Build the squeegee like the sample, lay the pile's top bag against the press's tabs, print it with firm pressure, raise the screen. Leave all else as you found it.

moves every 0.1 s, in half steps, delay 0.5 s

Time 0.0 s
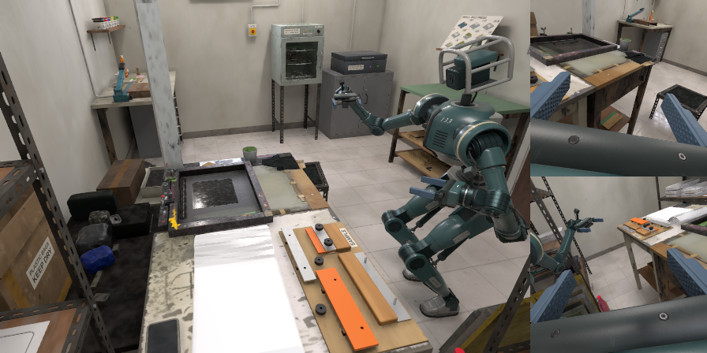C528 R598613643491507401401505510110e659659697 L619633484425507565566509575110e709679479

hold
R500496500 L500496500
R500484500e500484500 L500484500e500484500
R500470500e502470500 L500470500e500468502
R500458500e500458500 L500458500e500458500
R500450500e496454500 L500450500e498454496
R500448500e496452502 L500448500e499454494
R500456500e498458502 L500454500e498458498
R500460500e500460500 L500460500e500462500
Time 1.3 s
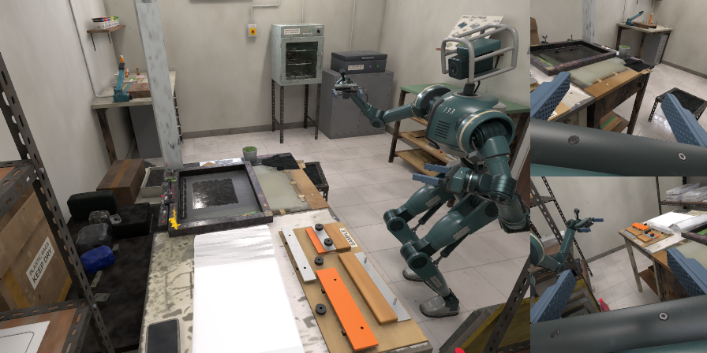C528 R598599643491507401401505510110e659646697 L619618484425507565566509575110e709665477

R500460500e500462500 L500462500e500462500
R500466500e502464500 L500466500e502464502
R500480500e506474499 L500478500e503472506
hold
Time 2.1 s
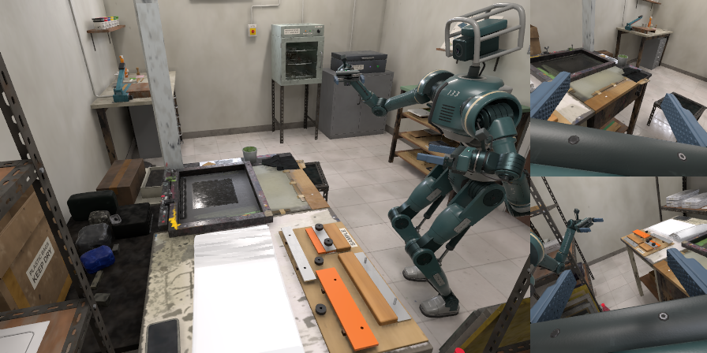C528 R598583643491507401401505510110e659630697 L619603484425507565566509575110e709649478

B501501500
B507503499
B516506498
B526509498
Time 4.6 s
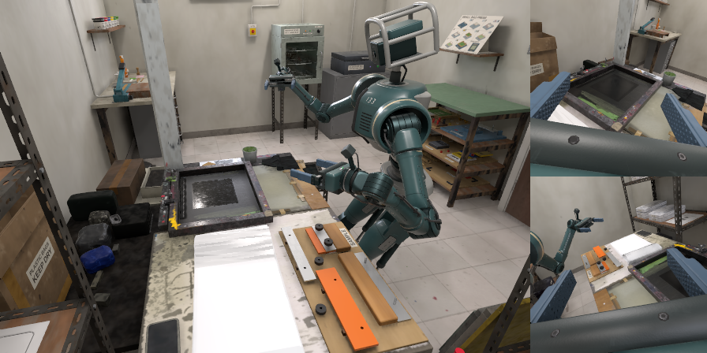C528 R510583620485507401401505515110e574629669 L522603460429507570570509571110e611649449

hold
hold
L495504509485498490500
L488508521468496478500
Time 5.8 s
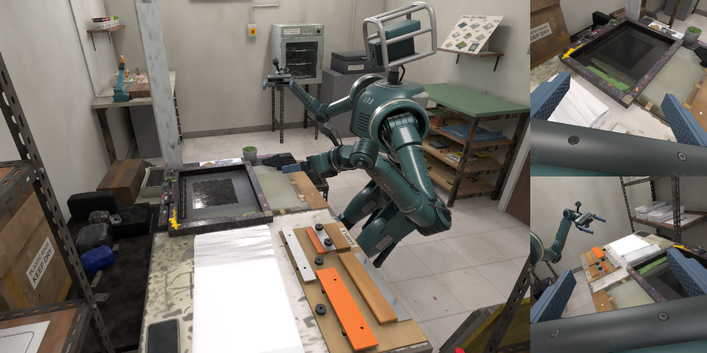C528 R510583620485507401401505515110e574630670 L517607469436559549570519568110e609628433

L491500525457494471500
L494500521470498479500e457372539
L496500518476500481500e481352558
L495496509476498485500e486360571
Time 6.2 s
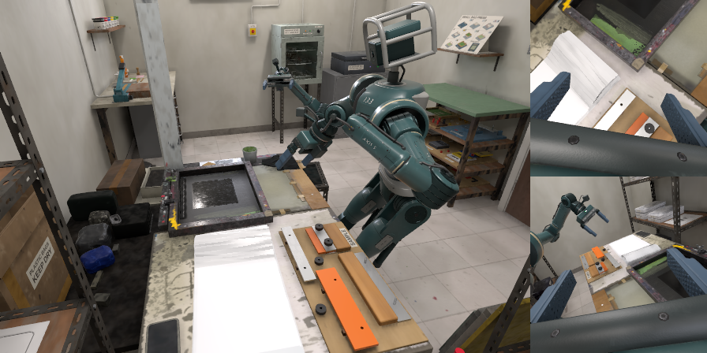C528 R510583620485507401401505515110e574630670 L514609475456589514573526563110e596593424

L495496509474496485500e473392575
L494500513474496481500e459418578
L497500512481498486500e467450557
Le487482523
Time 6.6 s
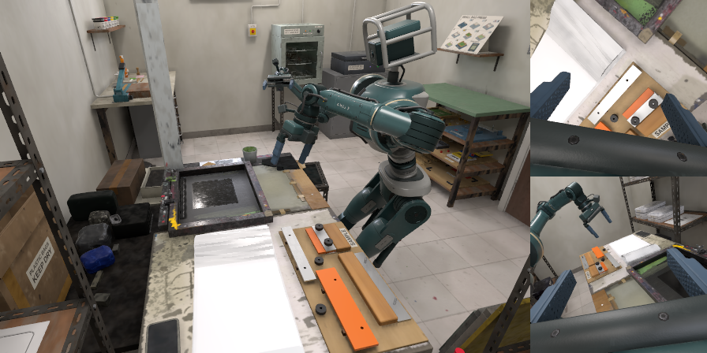C528 R510583620485507401401505515110e574629670 L513610479472596490576528558110e586559434

hold
hold
L509512475502502498464
L518526444502506496500
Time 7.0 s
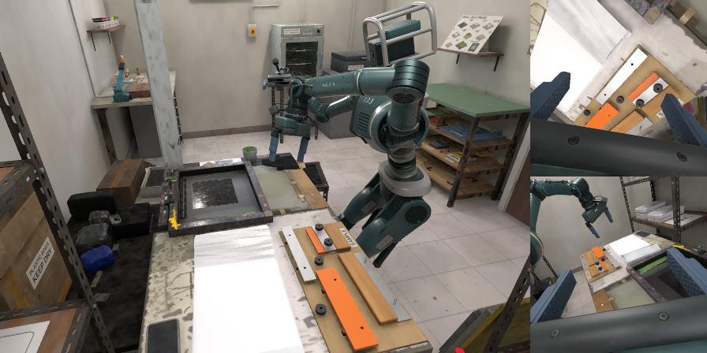C528 R510583620485507401401505515110e574629670 L512610481483595474578529556110e579540449

L528538415505508494500
L535544401505510494500
L535544403505510494500
L532540411505510494500
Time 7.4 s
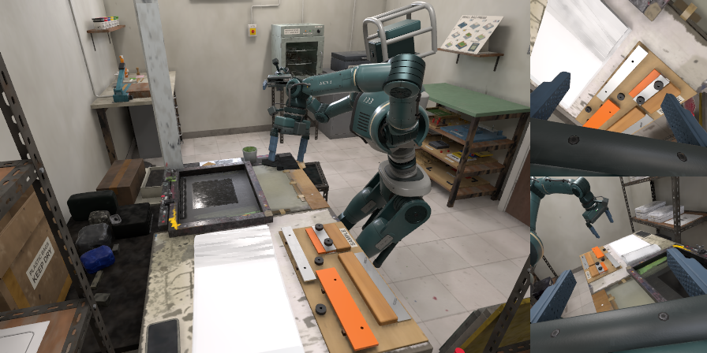C528 R510583620485507401401505515110e574629670 L513610479483595475578528555109e580541447

L529538419505510494500e552576464
L527538425503510494500e551518490
L527536423503508494500e548478505
L532536413503508494500e545472509
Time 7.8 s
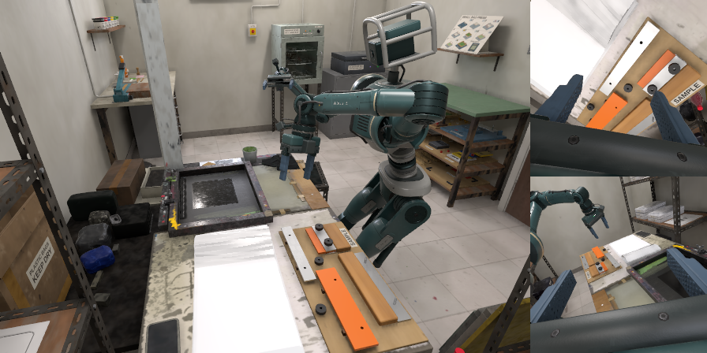C528 R510583620485507401401505515110e574629670 L521620457485597481584523550074e593558432

L536542399505510492500
L538548392507512493500
L541550390507512493500
L541550388505512492500
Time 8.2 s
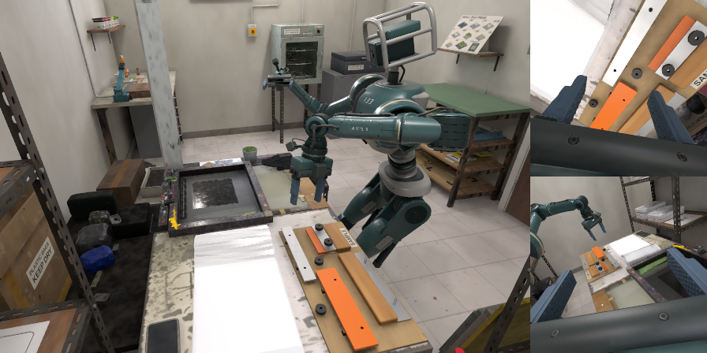C528 R510583620485507401401505515110e574630670 L526628442488598485587518545074e604565428

L541552388505514492500
L541552390505514492500
L538550392507512493500
L538548392507512493500
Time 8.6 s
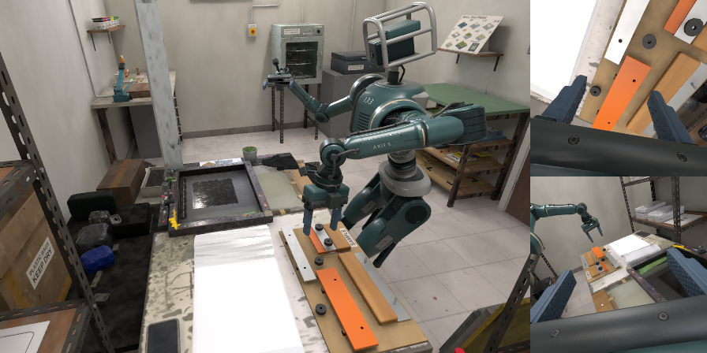C528 R510583620485507401401505515110e574630670 L535639415492599491592511538074e611564429

L538548396505512492500
L532542411505510494500
L524532432502508496500
L515522455500506498500
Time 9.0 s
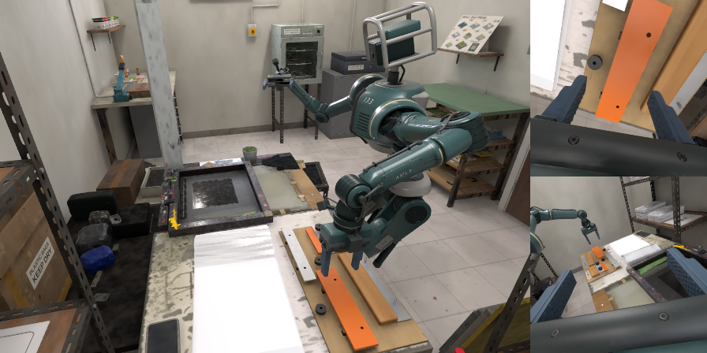C528 R510583620485507401401505515110e574630670 L544650391496600497596505529074e609571427

L506510481500502498500
hold
hold
L500500502
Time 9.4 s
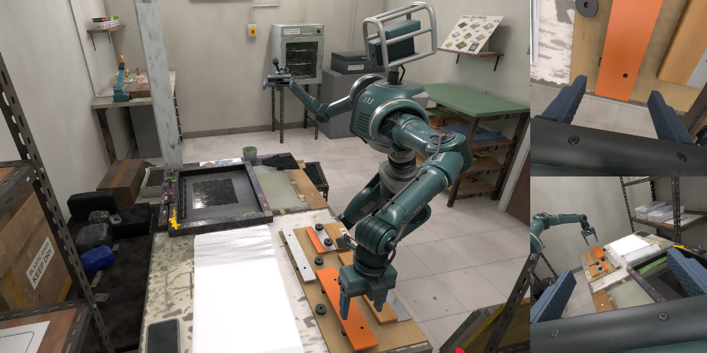C528 R510583620485507401401505515110e574630670 L550658372499600500598501522074e602583424

L500508502500500500495
L496526500
L494540499
L494540499
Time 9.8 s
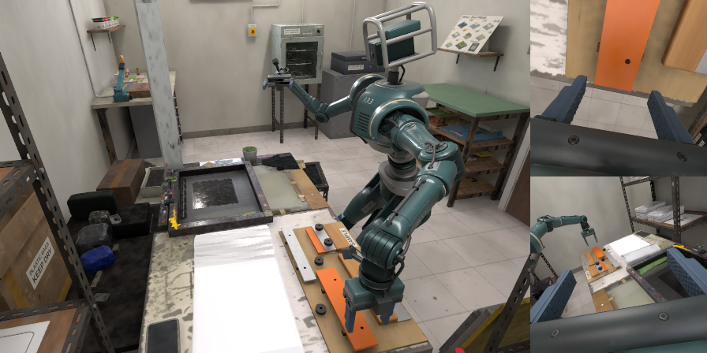C528 R510583620485507401401505515110e574630670 L551659371500600500598500522074e600585424

L496534500
L500530500
L500524500
hold
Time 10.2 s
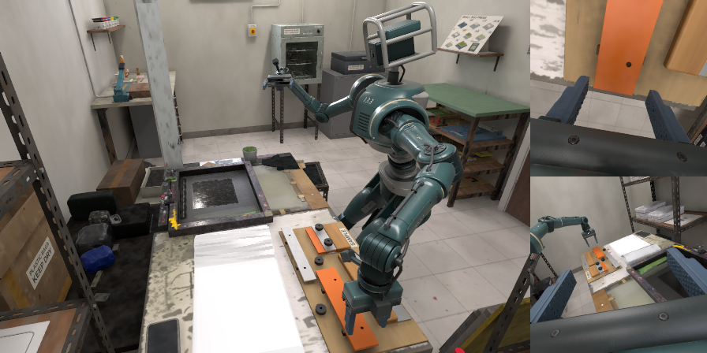C528 R510583620485507401401505515110e574630670 L550664371500600500598500522069e599588424

L500502500
hold
hold
L500500500500500500460
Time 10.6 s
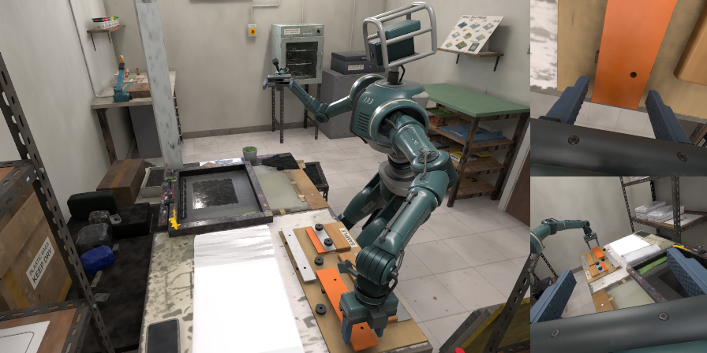C528 R510583620485507401401505515110e574630670 L550670371500600500598500522069e597591424

L500500500500500500460
L500500500500500500460
L500500500500500500460
L500500500500500500490
L500500500500500500490
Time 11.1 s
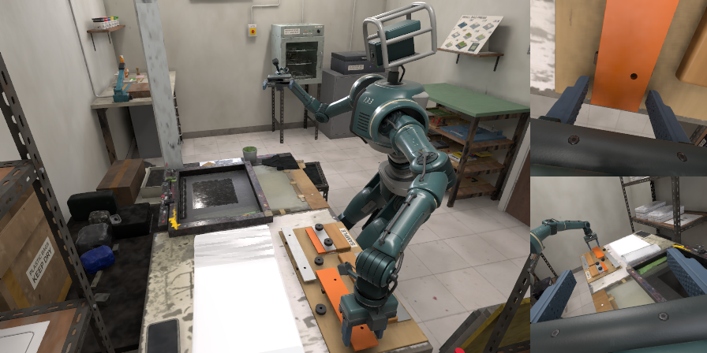C528 R510583620485507401401505515110e574630670 L550671371500600500598500522067e597592424

L500500500500500500490
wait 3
L500486502
L500460502500504500500
L503440506500524500500
L510442519502560500500
L515456528502586500500
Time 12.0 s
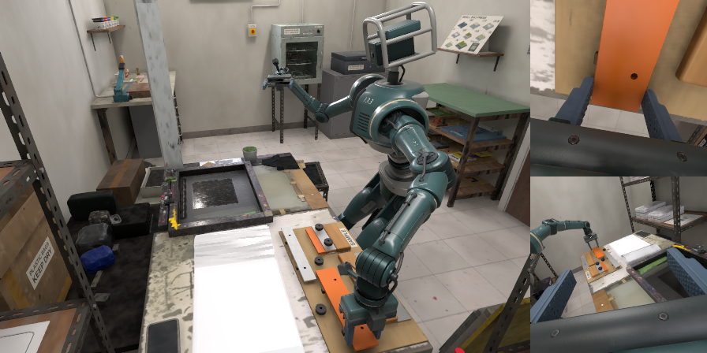C528 R510583620485507401401505515110e574630670 L550671371500600500598500522058e597592424

L517468530502596500500
L517480532502600500500
L517490532502602500500
L517496532502602500500
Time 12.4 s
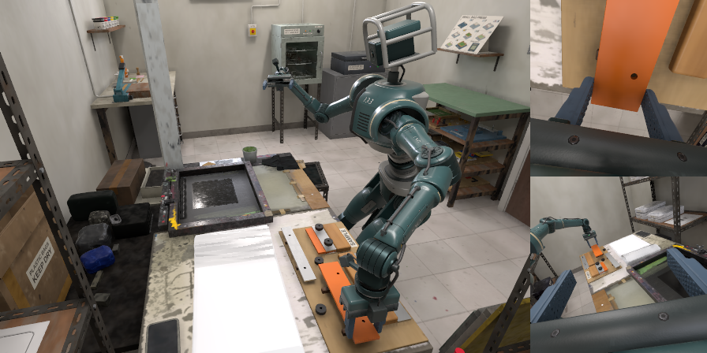C528 R510583620485507401401505515110e574630670 L550662372500600499600500508058e601584424

L517498532502600500500
L517498532502600500500
L517498532500600498500
L517500532500600498500
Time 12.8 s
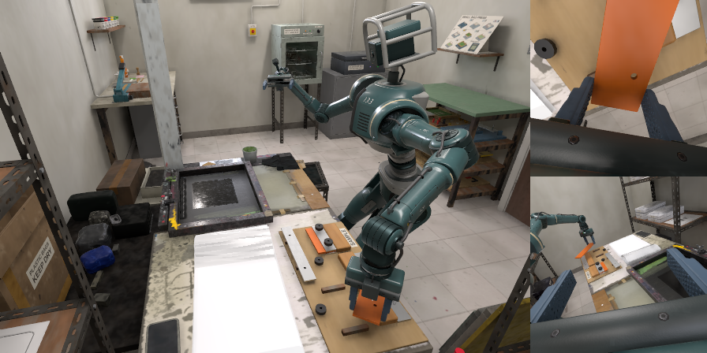C528 R510583620485507401401505515110e574630670 L554656379500600499578500438058e608575425

L517500530502600498500
L517500530502600500500
L518504532500600500500
L518504532498600498500
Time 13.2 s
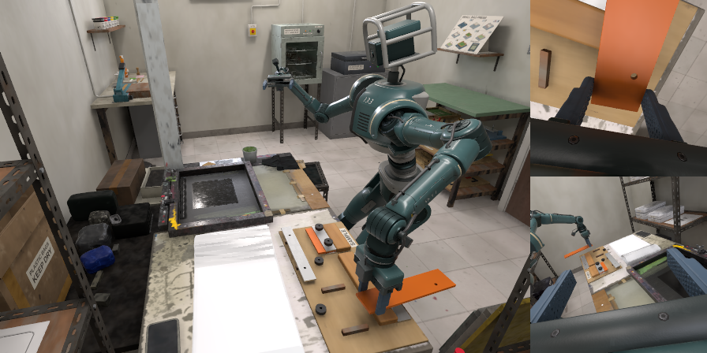C528 R510583620485507401401505515110e574630670 L558656387500600500503500400058e615571427

L517504530500598498500
L515506528500588498500
L512504521500570500500
L509502513500548500500
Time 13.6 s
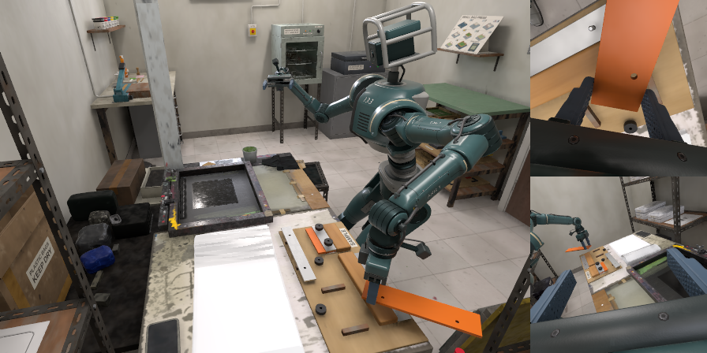C528 R510583620485507401401505515110e574630670 L561656393500600501440500420058e621570428

L503500506500522500500
hold
L500500500498500500500
hold
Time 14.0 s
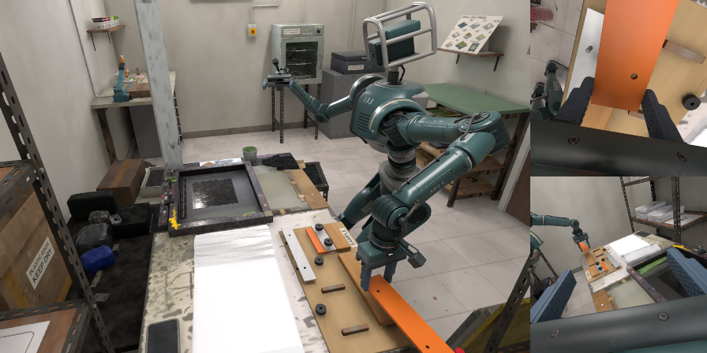C528 R510583620485507401401505515110e574630670 L565657400501600500403501477058e625569430

hold
L500498498
L500498500
L496502520500498500500
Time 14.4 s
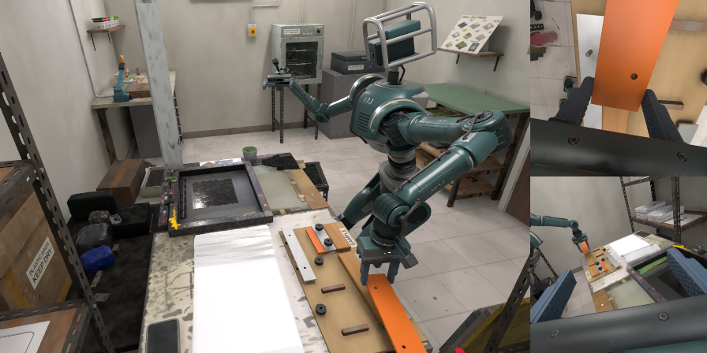C528 R510583620485507401401505515110e574630670 L566658401500600501400500493058e626569430

L491506543498496500500
L486508567498494500500
L482510585500492502500
L479514596502490500500
L479514600502490500500
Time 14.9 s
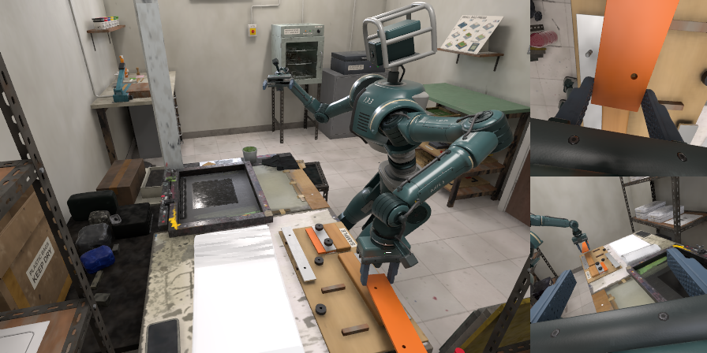C528 R510583620485507401401505515110e574630670 L565658403500600500400500492058e626569430

L479514594500490500500
L482512585500490500500
L486508567500492500500
L490506549
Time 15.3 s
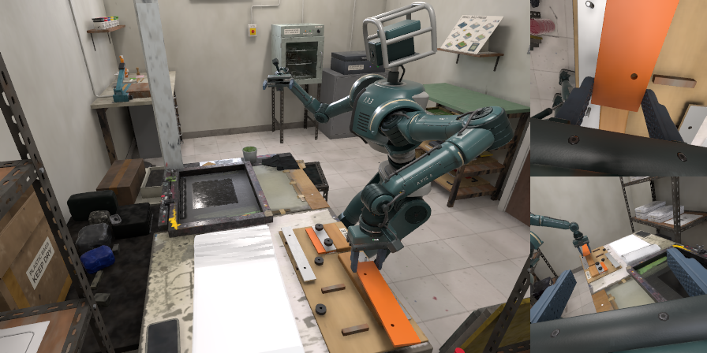C528 R510583620485507401401505515110e574630670 L562660421500600500401500486058e625567430

L493504525500498500500
L497500508
hold
hold
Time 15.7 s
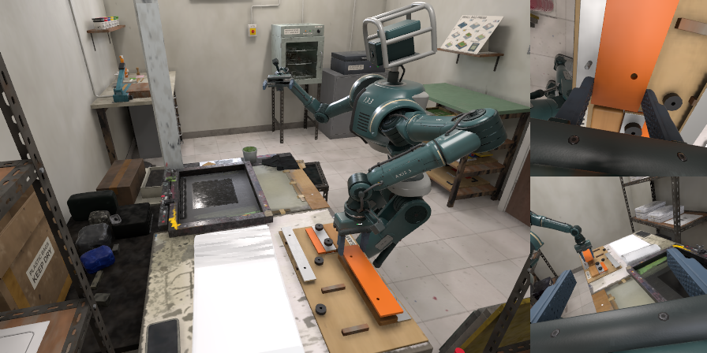C528 R510583620485507401401505515110e574630670 L558663440501600500402501479058e620568429

hold
hold
L525500497e521490506
L551498494
L559498495
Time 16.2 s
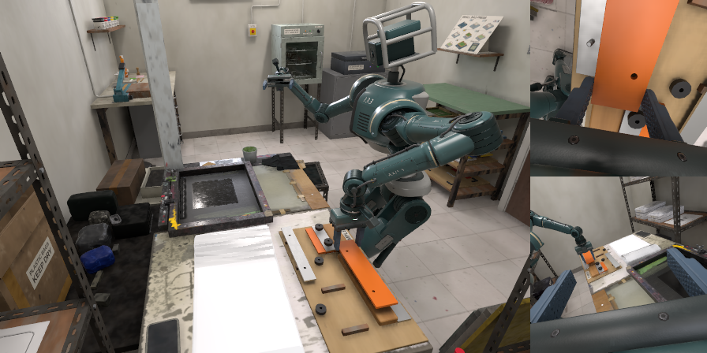C528 R510583620485507401401505515110e574630670 L557664443501600501402501479058e619569428

L555500494
L539502496
L520506498
L508510499
L502512498
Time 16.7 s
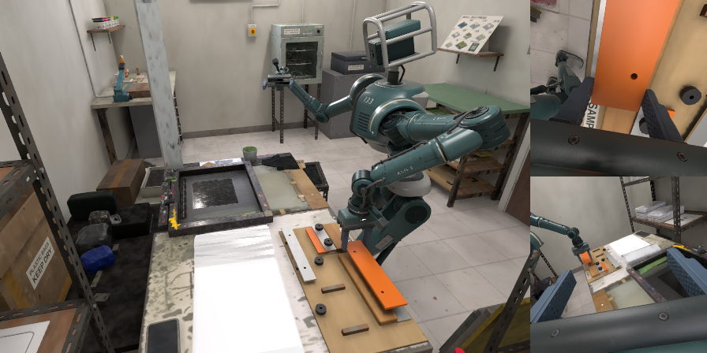C528 R510583620485507401401505515110e574629670 L566663442500600501402500478058e625564431

L500512498
L500512500
L500514500
L500514500
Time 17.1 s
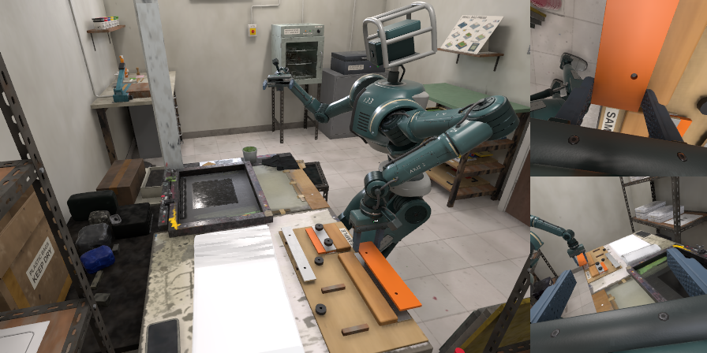C528 R510583620485507401401505515110e574629670 L571665441500600501402501478058e628562433

hold
hold
hold
L500500500500500500510
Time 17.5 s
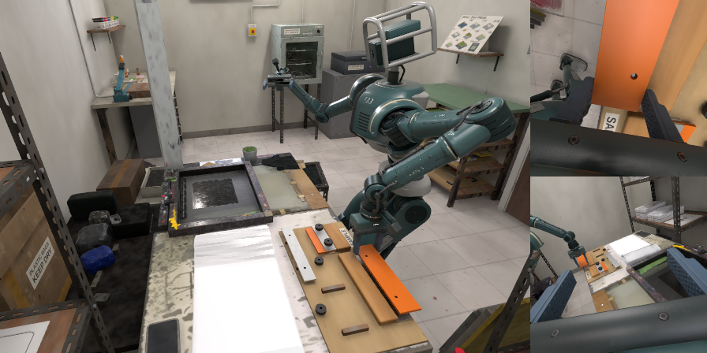C528 R510583620485507401401505515110e574629670 L571668441500600501402501478058e626563432

L500500500500500500509
hold
hold
hold
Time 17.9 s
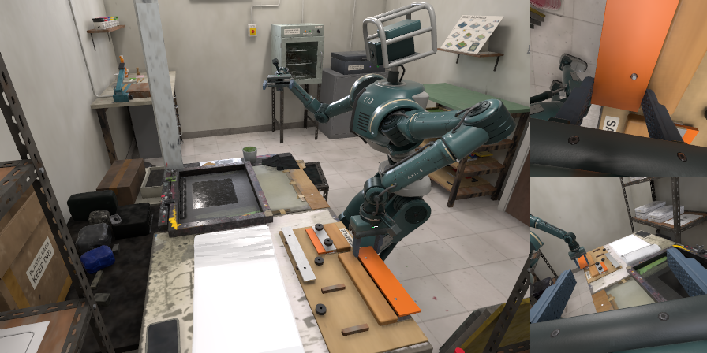C528 R510583620485507401401505515110e574629670 L571669441500600501402501478058e626563432

hold
L500486500
L500460500
L483444508
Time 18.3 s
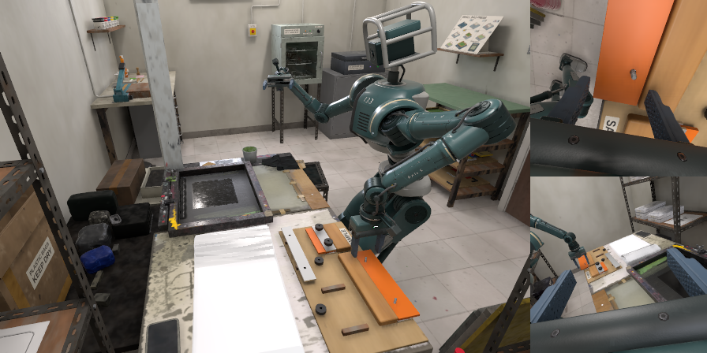C528 R510583620485507401401505515110e574629670 L571669441500600501402501478067e626563432

L453446525e497512494
L423464540
L404486548
L397500553
L395504555
